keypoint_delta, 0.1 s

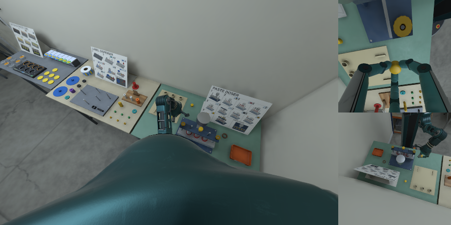R 32 713 366, -1 100 0, -90 -1 -44, 21, tips 0 -17 151, 17 10 152, -17 10 152. Base. Camera 902, 0 87 49, 100 0 0

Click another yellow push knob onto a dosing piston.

R533466480487500491514500505t500523486i469482478m530482478 B500500500
